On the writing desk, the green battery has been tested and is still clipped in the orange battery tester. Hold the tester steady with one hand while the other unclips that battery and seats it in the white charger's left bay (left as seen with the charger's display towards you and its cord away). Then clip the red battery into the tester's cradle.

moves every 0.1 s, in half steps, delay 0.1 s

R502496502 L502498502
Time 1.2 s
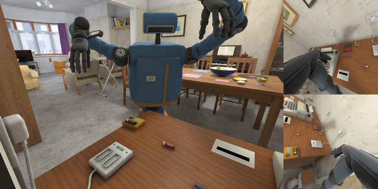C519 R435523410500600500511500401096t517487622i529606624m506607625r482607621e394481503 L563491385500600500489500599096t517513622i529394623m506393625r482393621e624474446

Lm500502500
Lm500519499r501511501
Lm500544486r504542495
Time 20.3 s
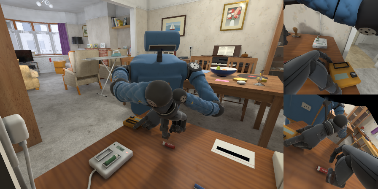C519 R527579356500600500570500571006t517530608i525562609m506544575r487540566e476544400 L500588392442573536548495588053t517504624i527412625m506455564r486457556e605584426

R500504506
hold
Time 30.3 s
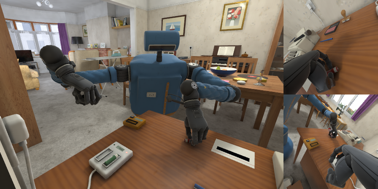C519 R447556375500600500597500477006t517530608i525562609m506544575r487540566e398544439 L551592363500600501486499599001t517466607i525442609m506456570r487460562e618559420

L502496502m500500497
L502490502
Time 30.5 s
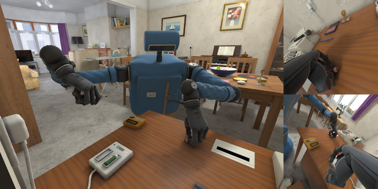C519 R446556375500600500597500477006t517530608i525562609m506544575r487540566e398544439 L551591363500600500486500599000t517466607i525442609m506456569r487460561e618559420

L502480502i500504498m500500497r500499498
L500466502
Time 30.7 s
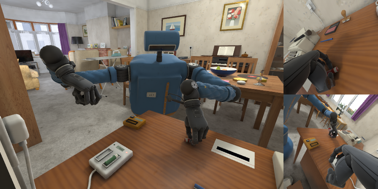C519 R447556375500600500597500477006t517530608i525562609m506544575r487540566e398544439 L551591363500600501486499599000t517466607i525442609m506456567r487460560e618559420

L496444504500506500500
L490428508500510500500
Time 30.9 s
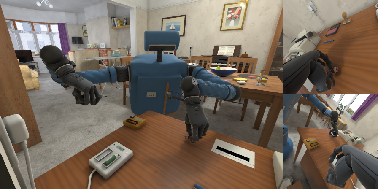C519 R447556375500600500597500477006t517530608i525562609m506544575r487540566e398544439 L550586363500600501487499599000t517466607i525442609m506456565r487459558e618558419

L471424519498514500500
L449432530500518500500e469462485
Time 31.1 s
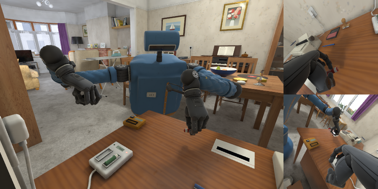C519 R447556375500600500597500477006t517530608i525562609m506544575r487540566e398544439 L549578364500600500491500600000t517466607i525442609m506456565r487459558e617554418

L430452537500520500500e463456484
L420474540500518500500e457460486
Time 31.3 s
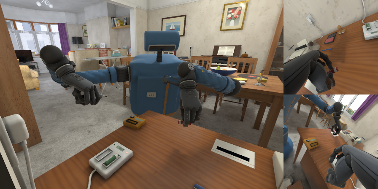C519 R446556375500600500597500477006t517530608i525562609m506544575r487540566e398544439 L542571368500600500499500600000t517466607i525442609m506456565r487459558e614549417

L416488542500518500500e449478488
L414494544500518500500e442494489
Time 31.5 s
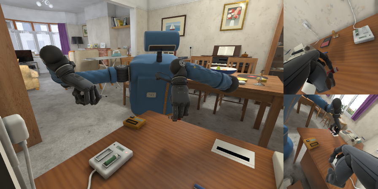C519 R446556375500600500597500477006t517530608i525562609m506544575r487540566e398544439 L532570372500600500506500600000t517466607i525442609m506456565r487459558e609545415

L414496544500520502500e440498491
L416498544500520502500e440498495
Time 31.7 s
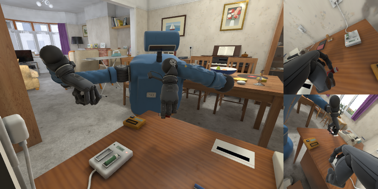C519 R446556375500600500597500477006t517530608i525562609m506544575r487540566e398544439 L522569377501600500513500599000t517466607i525442609m506456565r487459558e602543414

L416498544500518502500e440484497
L414498544500518502500e444458501
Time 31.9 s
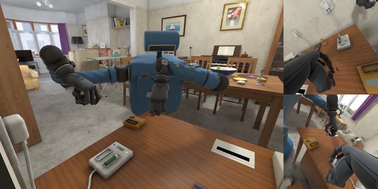C519 R447556375500600500597500477006t517530608i525562609m506544575r487540566e398544439 L513569382500600500521500598000t517466607i525442609m506456565r487459558e596543414

L414502544500518500500e446442505
L420508542500518500500e448440510
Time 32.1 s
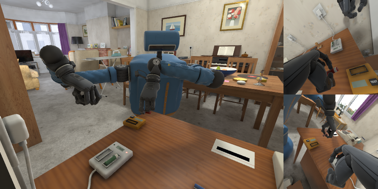C519 R446556375500600500597500477006t517530608i525562609m506544575r487540566e398544439 L503570387500600500527500596000t517466607i525442609m506456565r487459558e589538414

L432522535500518502500e458460508
R502496502 L451534526500514502500e470478507
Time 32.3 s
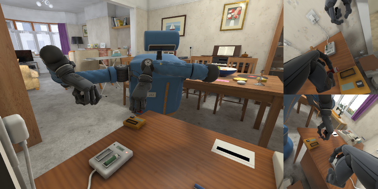C519 R446556375500600500597500477006t517530608i525562609m506544575r487540566e398544439 L494572391501600500534500594000t517466607i525442609m506456565r487459558e583531415

L475534515500508502500e482494503
L494524506
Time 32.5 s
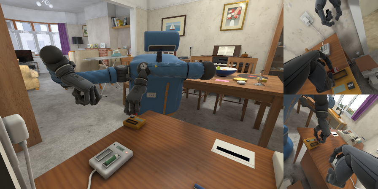C519 R446556375500600500597500477006t517530608i525562609m506544575r487540566e398544439 L489576394500600500538500592000t517466607i525442609m506456565r487459558e579528416

L502516504
L502506502
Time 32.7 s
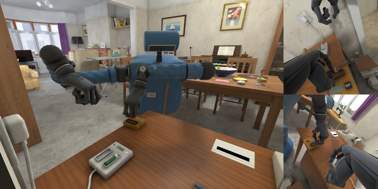C519 R447556375500600500597500477006t517530608i525562609m506544575r487540566e398544439 L489579394500600500539500592000t517466607i525442609m506456565r487459558e578528416

hold
L502498502
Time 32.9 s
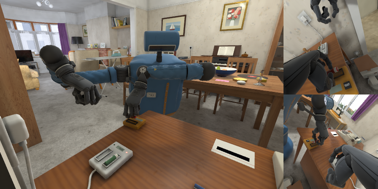C519 R446556375500600500597500477006t517530608i525562609m506544575r487540566e398544439 L489579394500600500539500592000t517466607i525442609m506456565r487459558e578529416

hold
L502498502500502500500
hold
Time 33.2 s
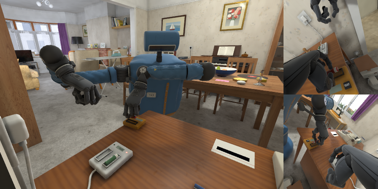C519 R446556375500600500597500477006t517530608i525562609m506544575r487540566e398544439 L489580394500600500539500592000t517466607i525442609m506456565r487459558e578529416

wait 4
L504496502
hold
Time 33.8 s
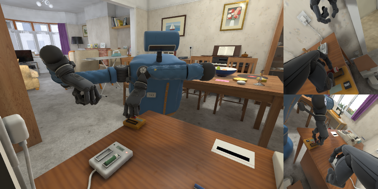C519 R446556375500600500597500477006t517530608i525562609m506544575r487540566e398544439 L489580394500600500540500592000t517466607i525442609m506456565r487459558e578529416

hold
hold
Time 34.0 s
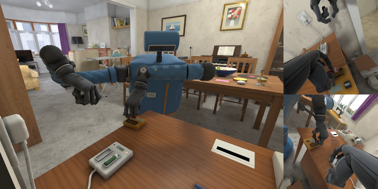C519 R446556375500600500597500477006t517530608i525562609m506544575r487540566e398544439 L489580394500600500540500592000t517466607i525442609m506456565r487459558e579529416

L500502500
L500508498
L502518498
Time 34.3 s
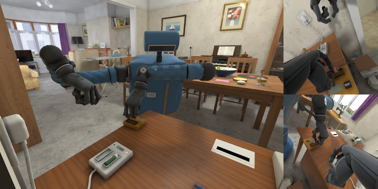C519 R446556375500600500597500477006t517530608i525562609m506544575r487540566e398544439 L489580394500600500540500592000t517466607i525442609m506456565r487459558e579529416

L502524500498500500500
L502520502
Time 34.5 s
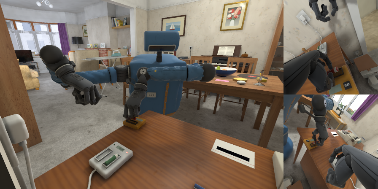C519 R446556375500600500597500477006t517530608i525562609m506544575r487540566e398544439 L489582393500600500540500592000t517466607i525442609m506456565r487459558e579531415

L500512502
L500506502
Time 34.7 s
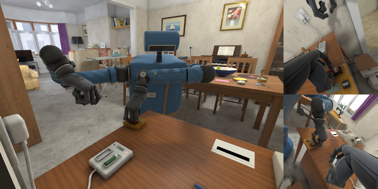C519 R446556375500600500597500477006t517530608i525562609m506544575r487540566e398544439 L489585393500600500540500592000t517466607i525442609m506456565r487459558e578532415

L502502502
Lt501496499i500505497m500499500r500499500
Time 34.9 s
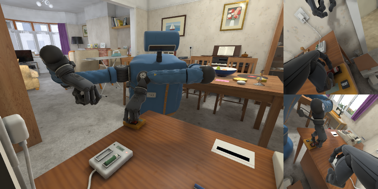C519 R446556375500600500597500477006t517530608i525562609m506544575r487540566e398544439 L489586393500600500540501592000t517466607i525443609m506456565r487459558e578533415

hold
hold
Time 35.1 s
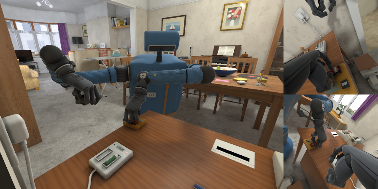C519 R446556375500600500597500477006t517530608i525562609m506544575r487540566e398544439 L489586393500600499540501592000t517466608i525443609m506456565r487459558e578533415

Lt500498500i500503499
Lt500500499i500500501m500501500r500501500
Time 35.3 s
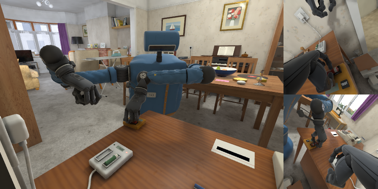C519 R446556375500600500597500477006t517530608i525562609m506544575r487540566e398544439 L489586393500600499540501592001t517466608i525443609m506455565r487458558e578533415

Lt500501500i500499500
Lt500502500i500498500
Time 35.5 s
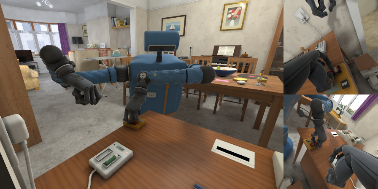C519 R446556375500600500597500477006t517530608i525562609m506544575r487540566e398544439 L489586393500600500540501592001t517466608i525443609m506456565r487458558e578533415

Lt500503500i500497500
hold
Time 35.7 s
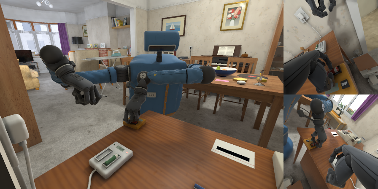C519 R446556375500600500597500477006t517530608i525562609m506544575r487540566e398544439 L489586393500600500540500592001t517467607i525442609m506456565r487459558e578533415

Li500498500
Li500498500
L502496502
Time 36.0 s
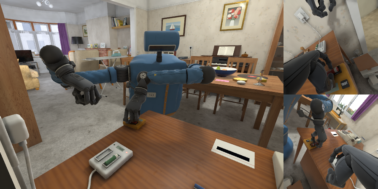C519 R446556375500600500597500477006t517530608i525562609m506544575r487540566e398544439 L489586393500600499540501592004t517469607i525440609m506456565r487459558e578533415

L502494502
L500484502
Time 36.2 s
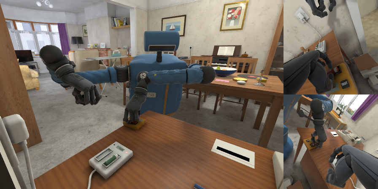C519 R446556375500600500597500477006t517530608i525562609m506544575r487540566e398544439 L489586393500600500540501592005t517469607i525439609m506456565r487459558e578533415

L500474502t500499500m500500505r500501504
L502456504m500500506r500501506
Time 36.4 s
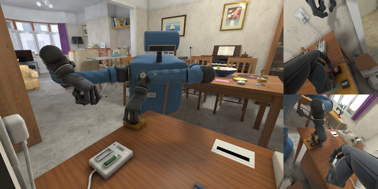C519 R446556375500600500597500477006t517530608i525562609m506544575r487540566e398544439 L489585393500600500540500592006t517470607i525439609m506456565r487459558e578532415

L506436506m500500506e500464506
L511424515m500500505r500500505e508452508
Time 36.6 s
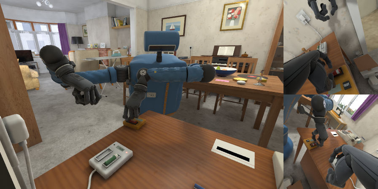C519 R446556375500600500597500477006t517530608i525562609m506544575r487540566e398544439 L489581393500600499540501592005t517469607i525439609m506457569r487460561e579530415

L519420529m500500504e517438513
L528432543e525436515
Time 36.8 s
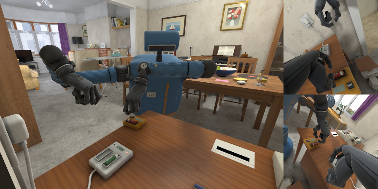C519 R446556375500600500597500477006t517530608i525562609m506544575r487540566e398544439 L490572395500600499540501592005t517469607i525439609m506457572r487460564e579525416

L534452552e527440517
Re502496496 L530472543e523456515
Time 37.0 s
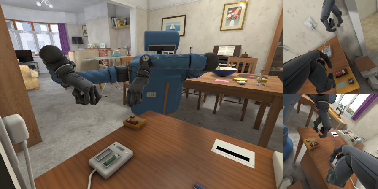C519 R446556375500600500597500477006t517530608i525562609m506544575r487540566e398544439 L493565399500600499540501592005t517469607i525439609m506457574r487460566e582517418

L519484527e516476509
L509492514e506494502
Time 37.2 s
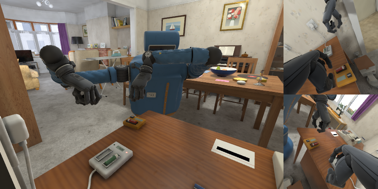C519 R447556375500600500597500477006t517530608i525562609m506544575r487540566e398544439 L496562404500600499540501592005t517469607i525439609m506457575r487460566e585511420

Le502504498
L502498502
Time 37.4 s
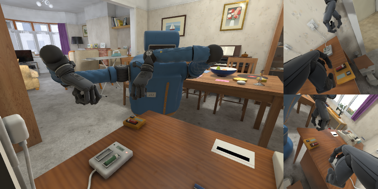C519 R446556375500600500597500477006t517530608i525562609m506544575r487540566e398543439 L497561405500600499540501592005t517469607i525439609m506457575r487460566e586510421

hold
hold
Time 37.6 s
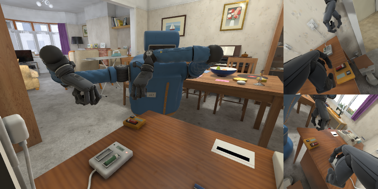C519 R446556375500600500597500477006t517530608i525562609m506544575r487540566e398543439 L497561405500600499540501592005t517469607i525439609m506457575r487460566e586510421

hold
hold
